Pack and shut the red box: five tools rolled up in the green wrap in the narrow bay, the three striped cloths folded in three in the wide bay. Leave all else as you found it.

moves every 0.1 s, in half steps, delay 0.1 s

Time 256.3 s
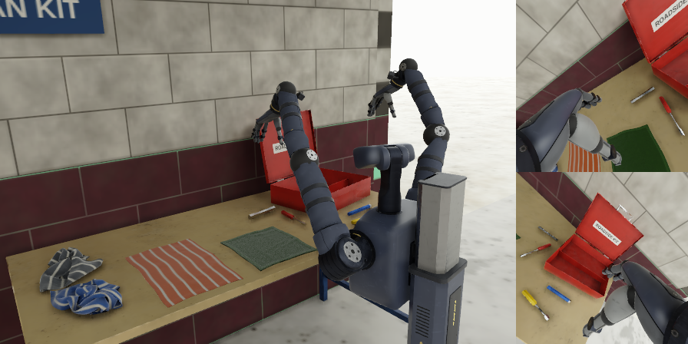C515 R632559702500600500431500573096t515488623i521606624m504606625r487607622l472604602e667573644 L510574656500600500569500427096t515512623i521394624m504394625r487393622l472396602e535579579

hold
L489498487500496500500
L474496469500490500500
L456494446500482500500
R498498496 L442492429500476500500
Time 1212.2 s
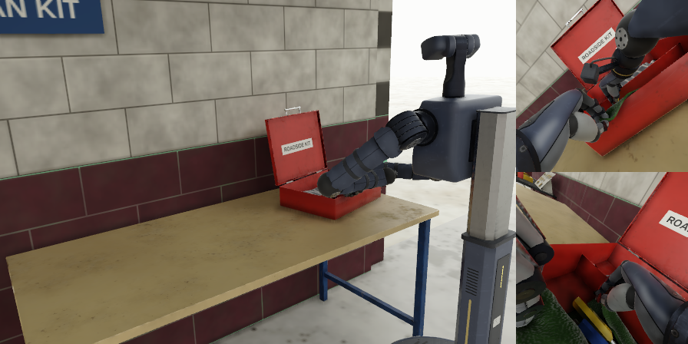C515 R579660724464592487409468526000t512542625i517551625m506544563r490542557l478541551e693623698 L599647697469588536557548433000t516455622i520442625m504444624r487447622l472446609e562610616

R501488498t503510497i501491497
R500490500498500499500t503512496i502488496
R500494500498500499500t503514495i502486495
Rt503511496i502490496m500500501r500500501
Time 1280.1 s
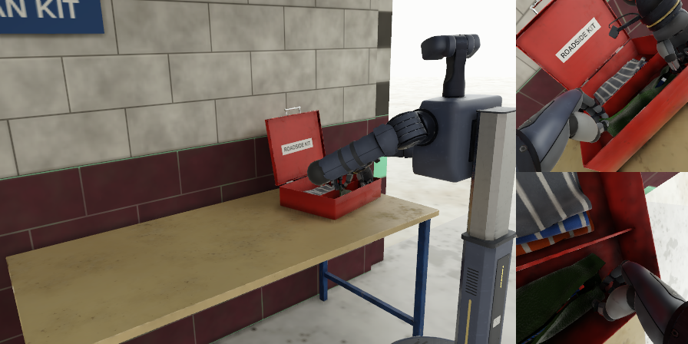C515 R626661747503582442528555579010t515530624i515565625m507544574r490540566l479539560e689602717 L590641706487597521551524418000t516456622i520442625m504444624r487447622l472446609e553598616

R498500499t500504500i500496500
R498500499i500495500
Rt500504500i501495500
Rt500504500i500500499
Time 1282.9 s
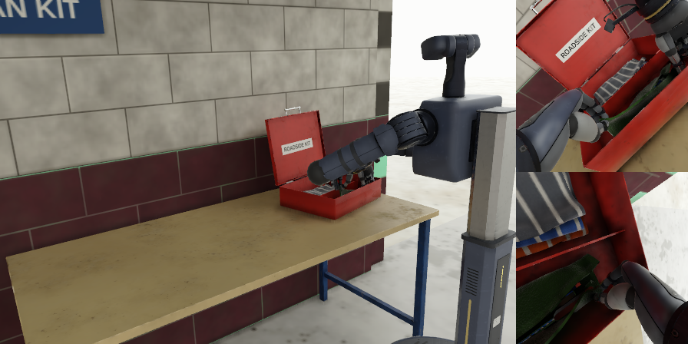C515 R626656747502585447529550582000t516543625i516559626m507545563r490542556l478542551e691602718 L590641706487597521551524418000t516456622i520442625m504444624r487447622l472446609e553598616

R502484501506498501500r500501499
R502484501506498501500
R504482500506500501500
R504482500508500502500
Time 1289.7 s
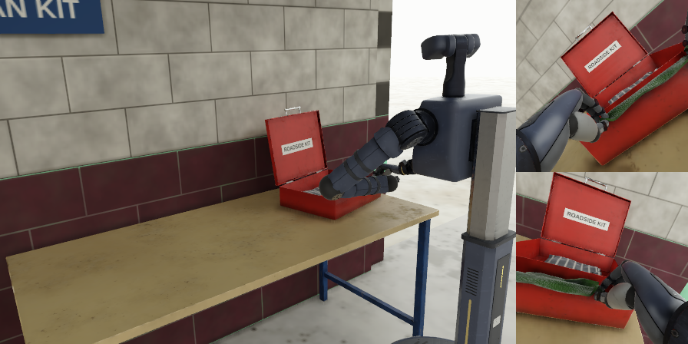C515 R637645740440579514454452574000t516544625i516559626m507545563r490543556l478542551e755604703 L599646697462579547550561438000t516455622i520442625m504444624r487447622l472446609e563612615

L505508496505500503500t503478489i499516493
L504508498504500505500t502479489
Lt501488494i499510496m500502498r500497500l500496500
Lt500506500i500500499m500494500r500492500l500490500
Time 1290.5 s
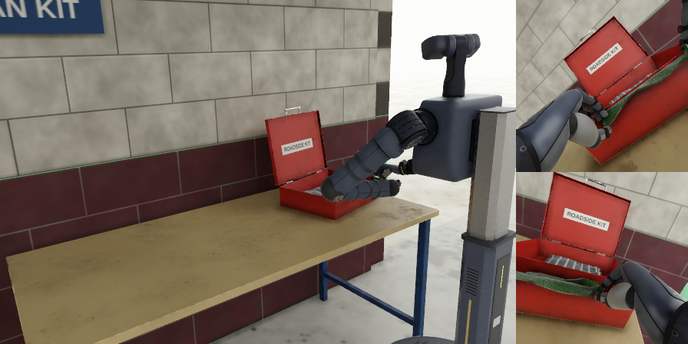C515 R637645740440579514454452574000t516544625i516559626m507545563r490543556l478542551e755604703 L600648697459577550548564441023t515471624i521434625m504433625r487436622l472435609e564613614

Lt500501500
hold
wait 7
L502494492498504499500t500509500i500491500m500491500r500490500l500490500
L505486487496510495500t500512500i500488500m500488500r500489500l500488500
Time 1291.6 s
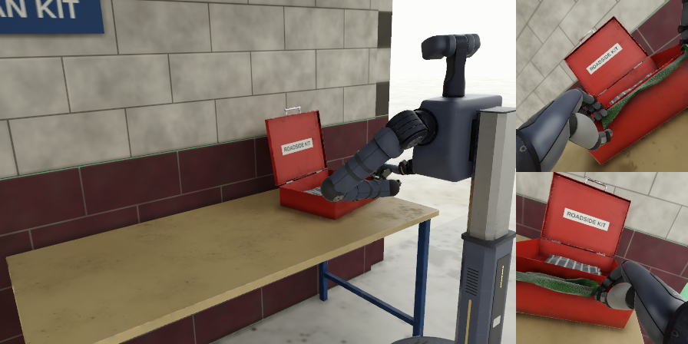C515 R637645740440579514454452574000t516544625i516559626m507545563r490543556l478542551e755604703 L600648697459577550548564441027t515474624i521432625m504432625r487432622l472431609e564613614

L507478481494516494500i500491500r500490500e470476487
L509474477491518495500t500502500i500499500m500498500r500498500l500499500
L506474478490520494500t500507500i500493500m500493500r500492500l500493500
L503474483490520497500t500515500i500485500m500485500r500485500l500485497
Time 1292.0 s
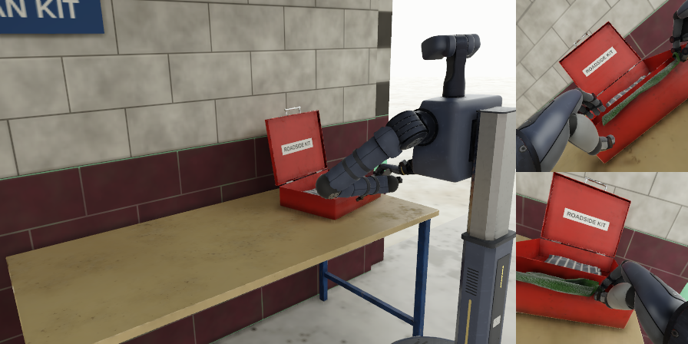C515 R637645740440579514454452574000t516544625i516559626m507545563r490543556l478542551e755604703 L601644693467580550544560433048t515485624i521422625m504421625r487421622l472419610e559609611

L495474492490520501500t500520500i500483500m500480500r500484500l500483495
L488474500489520503500i500489500r500487499
L485474505489520503500i500493500m500494500
L485474505488518505500r500496500e469452493
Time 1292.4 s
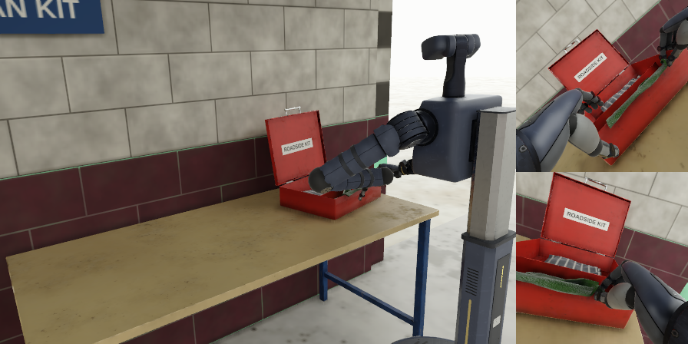C515 R637645740440579514454452574000t516544625i516559626m507545563r490543556l478542551e755604703 L601638691475584548533554422086t515504624i521404625m504402625r487404622l472402605e552601607

L485474505490518506500e471450494
L485474505490520506500
L485476505489518503500
L488480505492514502500
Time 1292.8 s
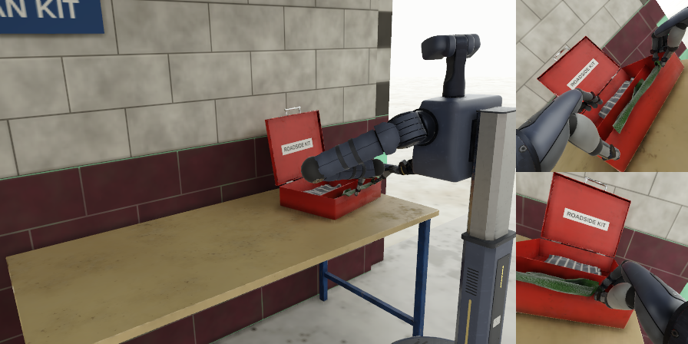C515 R637645740440579514454452574000t516544625i516559626m507545563r490543556l478542551e755604703 L598633692478587544519548414090t515506624i521401625m504401625r487400622l472401605e545591605

L491484504493512503500
L493488503496508502500
hold
hold
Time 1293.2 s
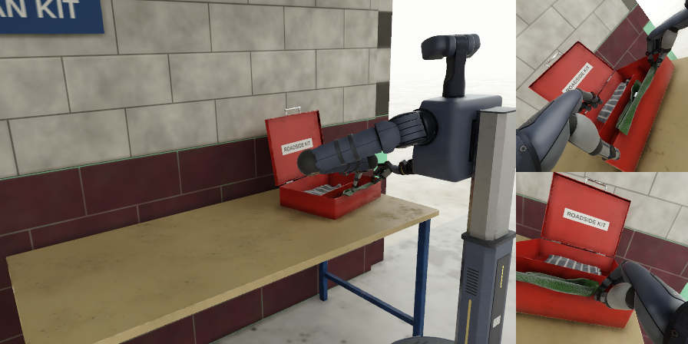C515 R637645740440579514454452574000t516544625i516559626m507545563r490543556l478542551e755604703 L596629692480589541510544411090t515506624i521401625m504401625r487400622l472401605e542585603

hold
Lm500501500
Lt500502500i498498500m500514498r500508500l500502501
Lt500504499i496496499m500541483r501536493l502519505
Lt500505499i495495498m501550461r502554471l506548495
Lt500504499m502534456r502546454l507556469
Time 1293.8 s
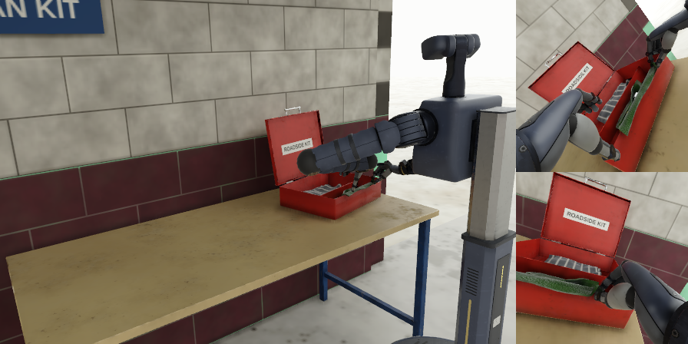C515 R637645740440579514454452574000t516544625i516559626m507545563r490543556l478542551e755604703 L596629692480589541510544411083t515508624i519398625m504422621r488415621l473407607e542585603

Lm502513470r502521456l504535452
Lm501503488l502510466
Lm500501495l500499484
Lr500499497
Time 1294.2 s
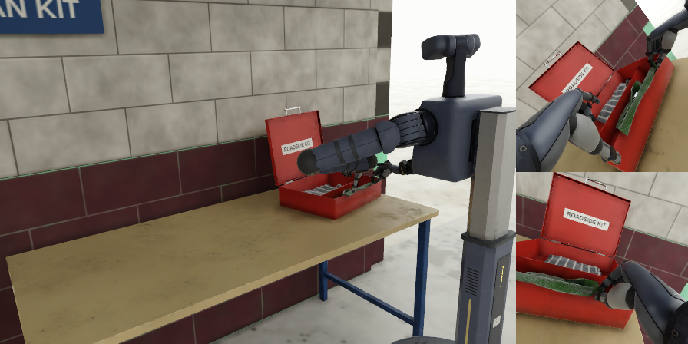C515 R637645740440579514454452574000t516544625i516559626m507545563r490543556l478542551e755604703 L596629692480589541510544411071t515512623i516395623m506456577r490460569l479462565e542585603

Lm500500499r500500498l500499497
hold
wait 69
L499500502500502500500t500498501i499502501
L494502506499504502500t500486501i499516502
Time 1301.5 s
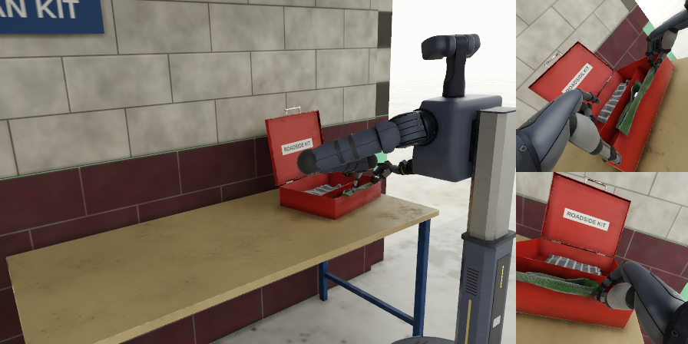C515 R637645740440579514454452574000t516544625i516559626m507545563r490543556l478542551e755604703 L596629692480589541510544411071t515512623i515395623m506456574r490460566l478461560e542585603

L487504513498508503500t500484501i500518502
L482506522497510505500t500488500
L478506529496512507500i500510499
L477506531496514507500i500511500
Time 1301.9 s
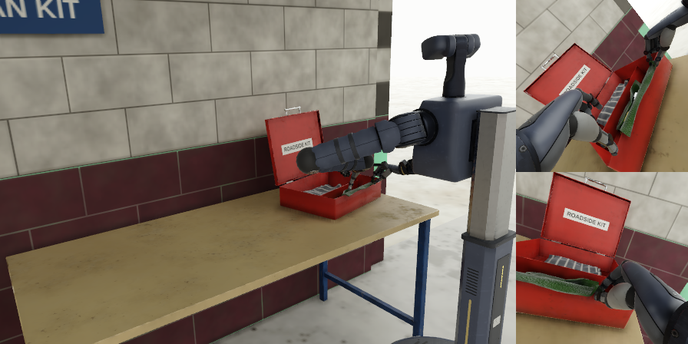C515 R637645740440579514454452574000t516544625i516559626m507545563r490543556l478542551e755604703 L594630695480589541504543410048t515497626i515412626m506456574r490460566l478461560e542583603

L476506528497514505500t500498498i500512500e493476503
L476506528499514506500t500490500i500512500
L478506529498516508500t500488500i500505500
L478508529498516508500t500488500i500505500
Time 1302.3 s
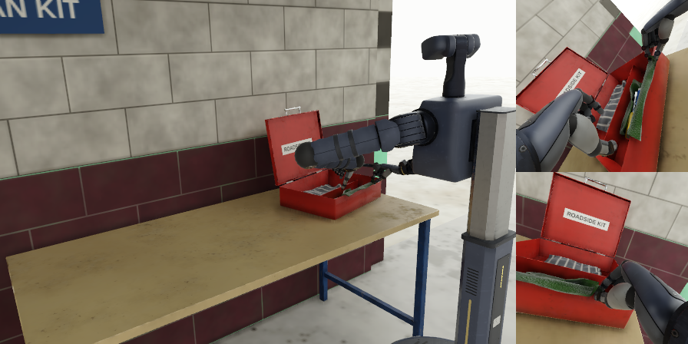C515 R637645740440579514454452574000t516544625i516559626m507545563r490543556l478542551e755604703 L588632702480589541493540409036t515492624i515426626m506456574r490460566l478461560e541578604

L478508529498514508500t500490500
L479512527496514507500t500498500i500502500
L480514525497514505500t501494499i501510498m500500499r500500499l501500499
L482518522499514506500t500497500i500501500m499500500r501500500l501500500
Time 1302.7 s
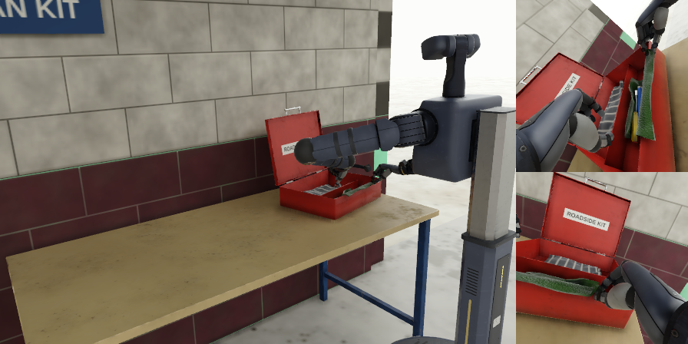C515 R637645740440579514454452574000t516544625i516559626m507545563r490543556l478542551e755604703 L584634708480589541480537409021t515480624i515430626m506456574r490460566l478461560e540575606

L485522521500514507500t500496500m500500501r500500501
L485526521500514507500t500495499i500503499m501500500r500499500
L484528519499514506500t501487497i501513496m500500497r500500497l500500497
L484528519499514506500t500500501i500498500m499500500r500500499l500501500e505496519
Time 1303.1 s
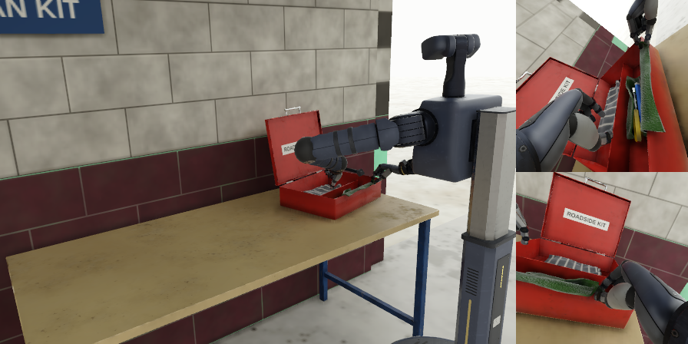C515 R637645740440579514454452574000t516544625i516559626m507545563r490543556l478542551e755604703 L580639713480588543468536412015t515475624i516434625m506456575r490460566l479461560e541575609

L486528520499514506500i499493502m500500501r500500501l500500501
L487528518499512506500
L489530514500510504500t500502500
L491534511501506503500
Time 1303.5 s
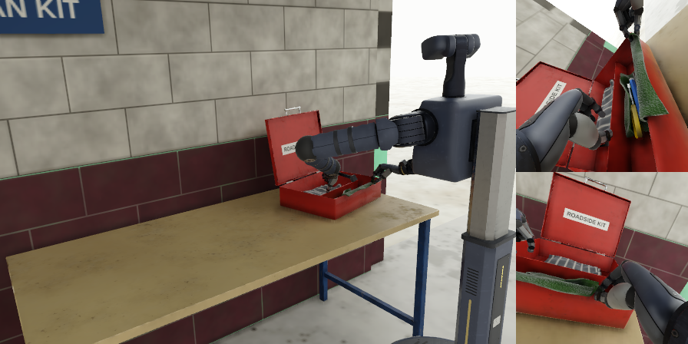C515 R637645740440579514454452574000t516544625i516559626m507545563r490543556l478542551e755604703 L577645718480588544458533415015t515474625i515433625m506456574r490460566l479461560e542575613

L490534508
L493532508
L495526504
L496520502
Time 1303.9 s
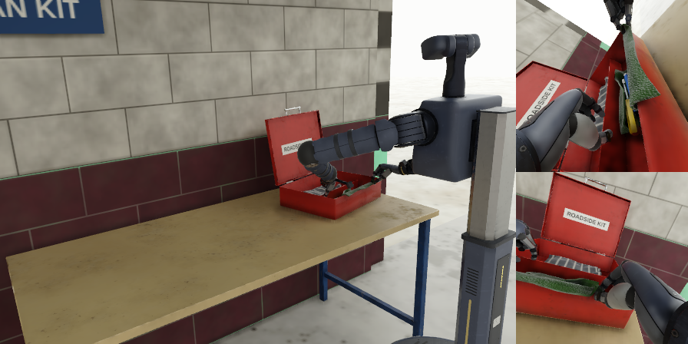C515 R637645740440579514454452574000t516544625i516559626m507545563r490543556l478542551e755604703 L575652720480587545455532417015t515475624i515432626m507456574r490460566l479461560e544580614

L497514501
L499508502
hold
hold
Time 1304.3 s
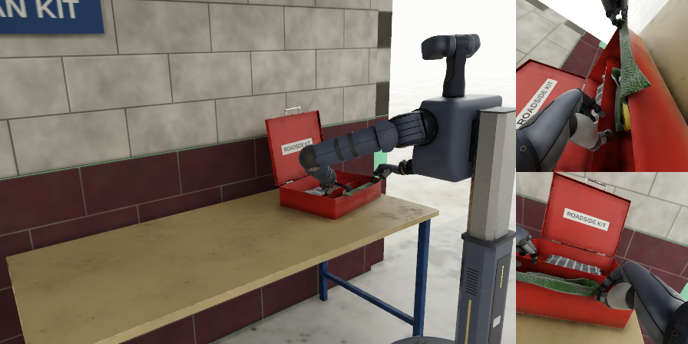C515 R637645740440579514454452574000t516544625i516559626m507545563r490543556l478542551e755604703 L575655720480587545455532417015t515475624i515432626m507456574r490460566l479461560e545583614

hold
L502502501501502503500t500508500i500492500
L502506501501502505500i500491500
L503510502502504508500
L504514505503506511500
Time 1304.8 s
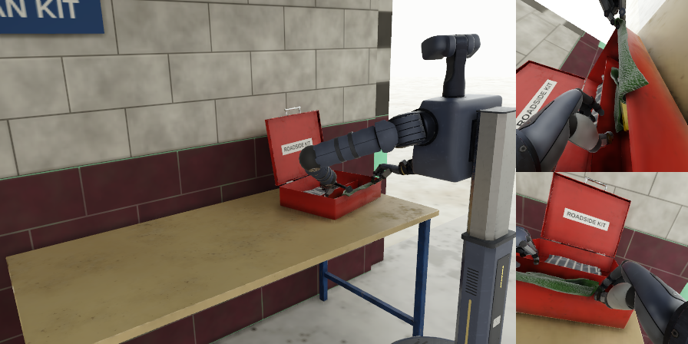C515 R637645740440579514454452574000t516544625i516559626m507545563r490543556l478542551e755604703 L575656720479587545454532417024t515480624i515426626m507456574r490460566l479461560e545584614

L504514505503506511500
L504514505503506511500
L503512507503504511500
L504512505504504509500
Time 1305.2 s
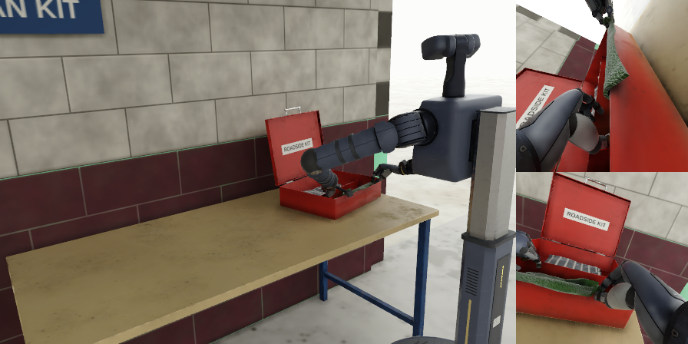C515 R637645740440579514454452574000t516544625i516559626m507545563r490543556l478542551e755604703 L575659722474584548448530420027t515482624i515423626m507456574r490460566l479461560e547587615

L503514502
L500516500
L499514502
L501514503
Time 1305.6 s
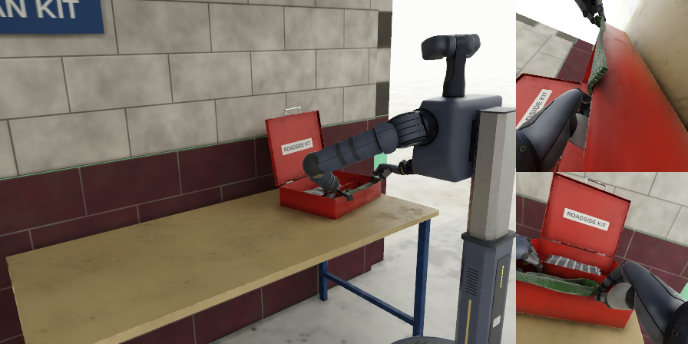C515 R637645740440579514454452574000t516544625i516559626m507545563r490543556l478542551e755604703 L576662722471582550445529421028t515482624i515423626m507456574r490460566l479461560e548591615

L501512503
L501510503
L503506502
L503504502
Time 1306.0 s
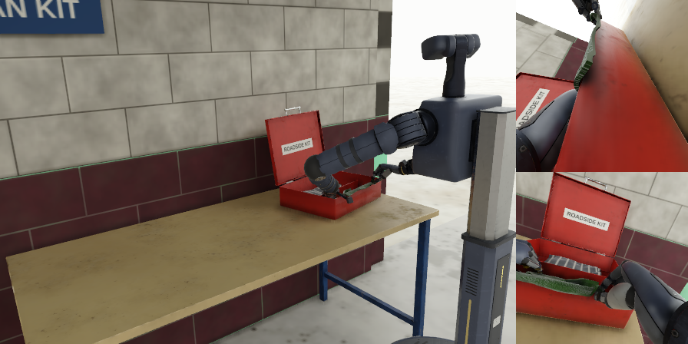C515 R637645740440579514454452574000t516544625i516559626m507545563r490543556l478542551e755604703 L576665723471582550445529421028t515482624i515423626m507456574r490460566l479461560e550593615

hold
hold
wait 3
L501500503t500494500i500506500
L502500504
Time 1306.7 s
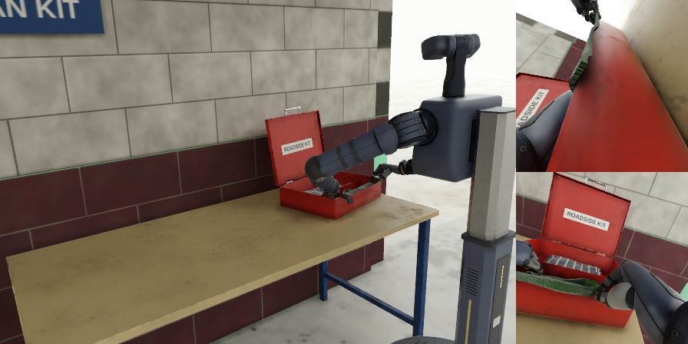C515 R637645740440579514454452574000t516544625i516559626m507545563r490543556l478542551e755604703 L576665723471582550445529421027t515482624i515424626m507456574r490460566l479461560e550594616

Lt500495500i500506500
L502502501t500496500i500506500
Lt500496500i500506500
L498500499t500496500i500506500
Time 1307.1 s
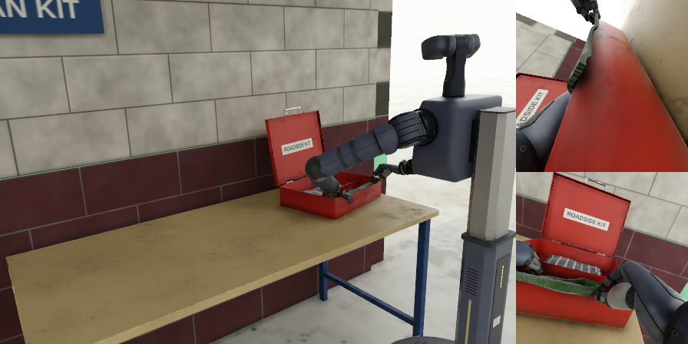C515 R637645740440579514454452574000t516544625i516559626m507545563r490543556l478542551e755604703 L577665724471582550445529421016t515475624i515432626m507456574r490460566l479461560e551594616

Lt500496500i500506500
L498498496t500496500i501506500
L498498496t500495500i501506500
L496498495t500495500i501506500
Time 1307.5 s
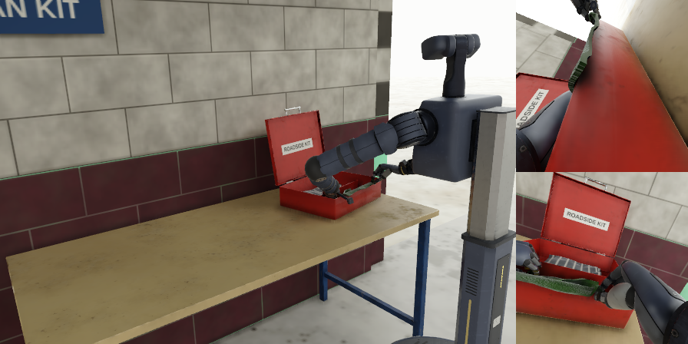C515 R637645740440579514454452574000t516544625i516559626m507545563r490543556l478542551e755604703 L576665723471582550445529421008t515471625i516439626m507456574r490460566l479461560e550594616

Lt500495500i501506500
L498498496t500495500i501507500
Lt500495500i501507499
Lt499495500i500506499
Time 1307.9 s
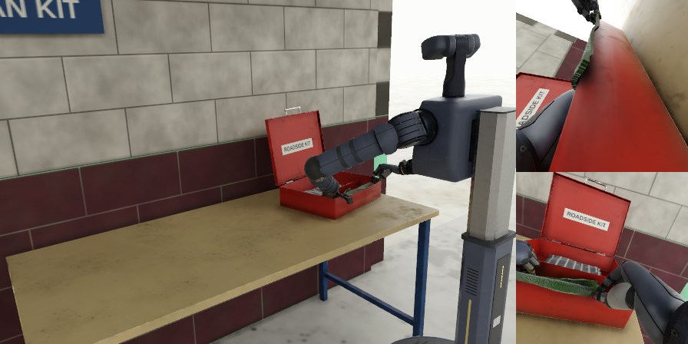C515 R637645740440579514454452574000t516544625i516559626m507545563r490543556l478542551e755604703 L576665723471582550445529421000t515465625i517446626m507456574r490460566l479461560e550594615

Lt499494499i500506498
Lt500493499
hold
Lt501488496i502512496m500500498r500500498l500500498
Lt502482493i504519492m500500497r500500497
Lt502480492i504522491m500500497r500500497l501500497
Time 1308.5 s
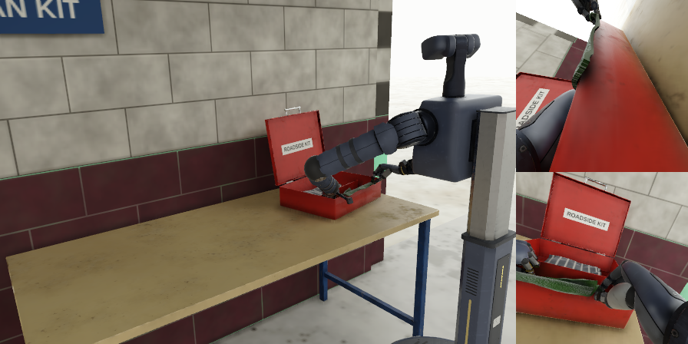C515 R637645740440579514454452574000t516544625i516559626m507545563r490543556l478542551e755604703 L576665723471582550445529421000t515462625i516447626m507456573r490460565l479461559e550593615

Lm500500497r500500497
Lm500500497r500500497l501499497
Lm500500497r500500497
Lm500500497r500500497l500500498
Lm500500497r500500497l500500498
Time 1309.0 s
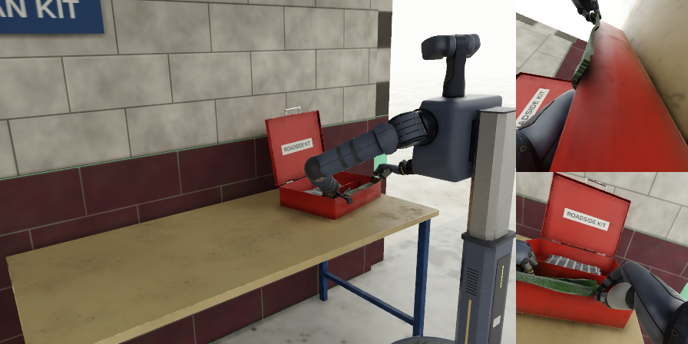C515 R637645740440579514454452574000t516544625i516559626m507545563r490543556l478542551e755604703 L576665723471582550445529421000t515463625i517448626m507456568r490460560l479460555e550593615

Lm500500497l500500498
Lm500500497r500499498l500499498
hold
Lm500499498l500499499
L500496500498502499500r499499499l500499499
L498490499498502496500
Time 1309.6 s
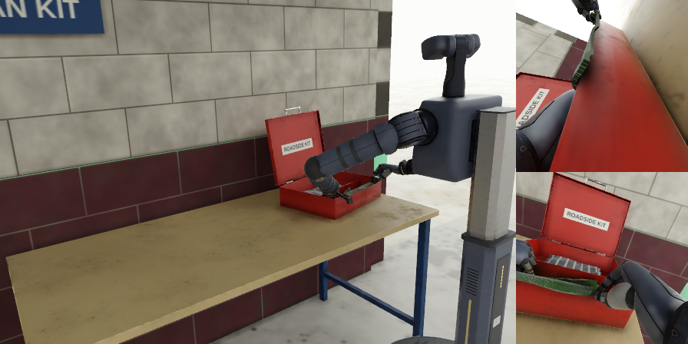C515 R637645740440579514454452574000t516544625i516559626m507545563r490543556l478542551e755604703 L576665722471582550445529421000t515463625i517448626m507456563r491459557l478459552e550593615

L498486499496502495500r499499499
L500486496494502494500r500498499
L501482498495502492500
L501482498495502492500
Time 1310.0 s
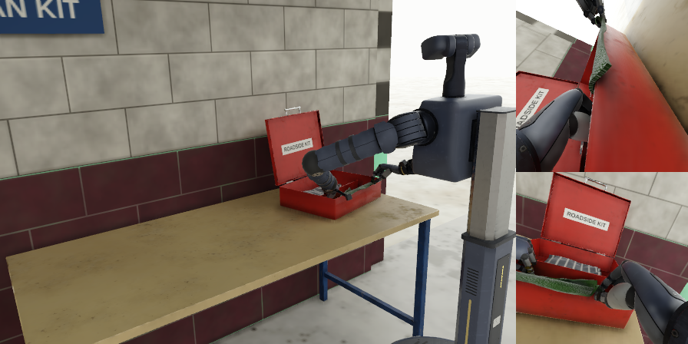C515 R637645740440579514454452574000t516544625i516559626m507545563r490543556l478542551e755604703 L576662722475584548445528421000t515463625i517448626m507455563r490457556l478458551e548589616

L502484497495502492500
L502486497493504491500
L503486495492504490500
L503486495493504489500
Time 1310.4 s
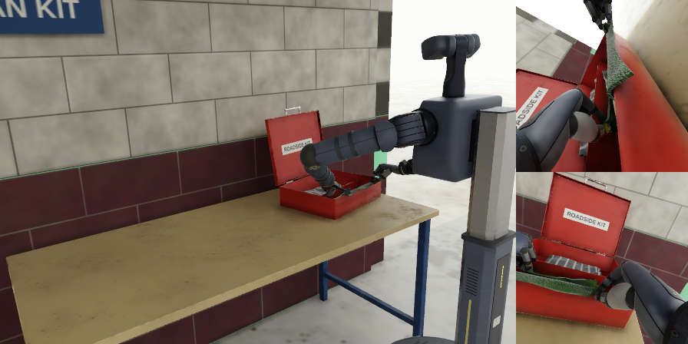C515 R637645740440579514454452574000t516544625i516559626m507545563r490543556l478542551e755604703 L577659721482588544445528421000t515463625i517448626m507455563r490457556l478458551e546583618

L504488493493504489500
L504490493493504489500
L507492492493504489500
L505496491492504490500
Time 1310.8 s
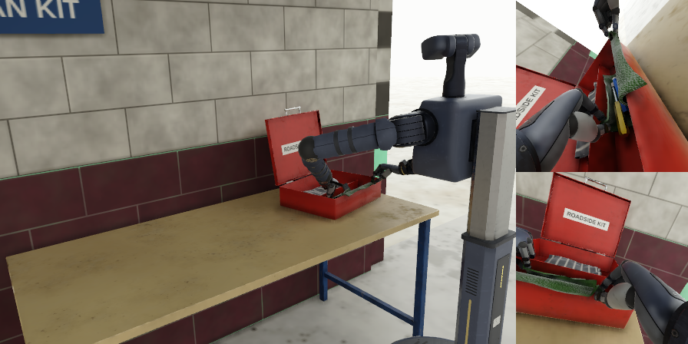C515 R637645740440579514454452574000t516544625i516559626m507545563r490543556l478542551e755604703 L578656720491591540445529421000t515463625i517448626m507455563r490457556l478458551e545576620

L507498492492504490500
L507502492491504488500
L507502492493504489500
L506502494493504491500
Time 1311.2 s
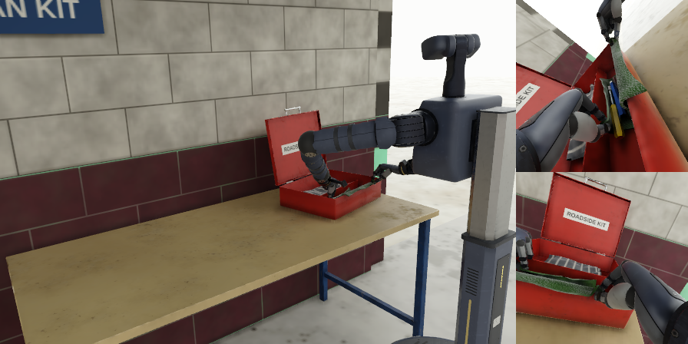C515 R637645740440579514454452574000t516544625i516559626m507545563r490543556l478542551e755604703 L580657718499594534445528421000t515463625i517448626m507455563r490457556l478458551e545572622

L505500496494502494500
L502500497498502496500
hold
hold
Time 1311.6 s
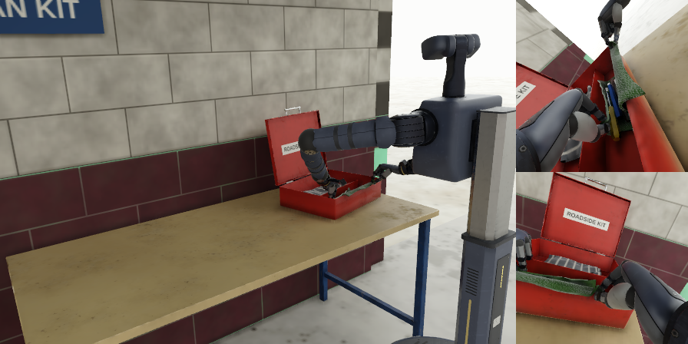C515 R637645740440579514454452574000t516544625i516559626m507545563r490543556l478542551e755604703 L581657717504595532445528422000t515463625i517448626m507455563r490457556l478458551e546570623

hold
L501500498
hold
Rt501523491i504478491
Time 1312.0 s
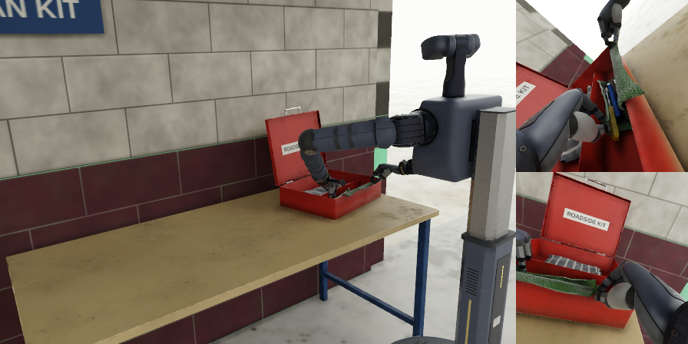C515 R637645740440579514454452574000t516544625i516559626m507545563r490543556l478542551e755604703 L581657717504595532445529422000t515463625i517448626m507455563r490457556l478458551e545570623

R502502497505500503500t503531485i506470485
R505504496509500505500t501531485i502469485r500500501
R507502497t498520491i497476489m500499503r500499502l500499501
R505500499t501499498i500494497m500499504r500499504l501499503
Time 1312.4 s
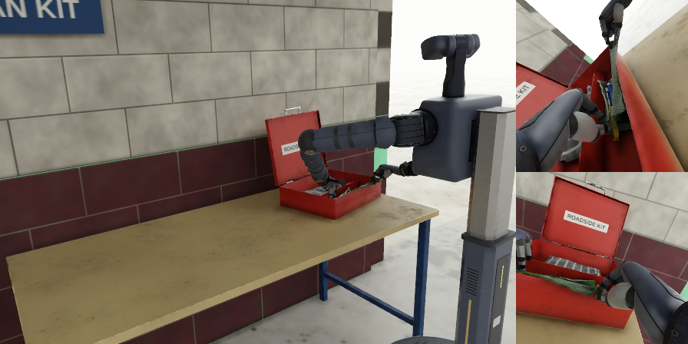C515 R637646739439577517455448573000t515545625i516559626m507545563r490543556l478542551e756606701 L581657717504595532445529422000t515463625i517448626m507455563r490457556l478458551e545570623

R503498499t500486499i498506499m500497509r500498508l501498507
R503498499t499483499i497508499m499498508r500499505l500499505
Rt499483499i497509500m500499504
Rt500492500i499504500m500500502r500500502l500500502
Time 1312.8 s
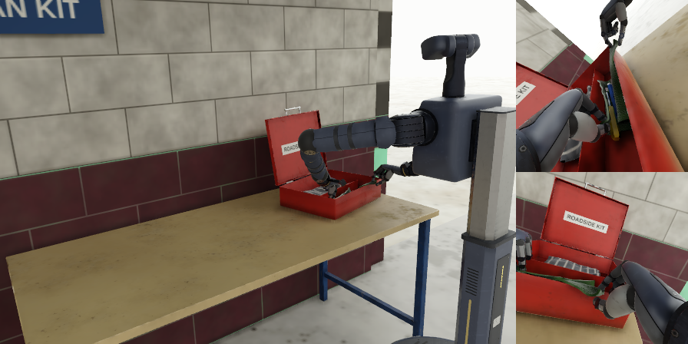C515 R638646739439577517455448573008t515531624i516565625m506542572r490541563l478540557e756606700 L581657717504595532445528422000t515463625i517448626m507455563r490457556l478458551e545570623

Rt500499501i500501501m500501502
Rr500500502
Ri500499500r500500502l501500501
Rt500501500
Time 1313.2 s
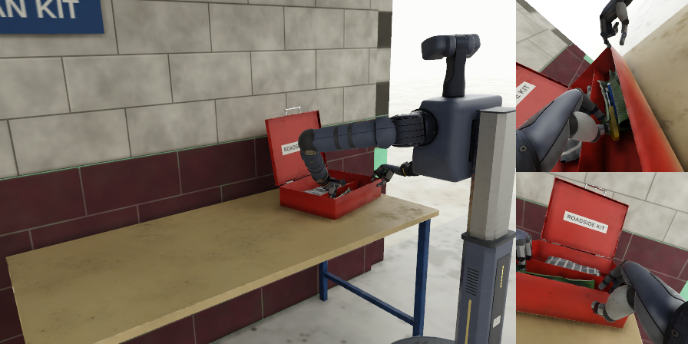C515 R638646739438577517455448573014t515527625i515567626m506543574r490541565l478539559e756606700 L581657717504595532445528422000t515463625i517448626m507455563r490457556l478458551e545570623

hold
hold
L500500500
hold
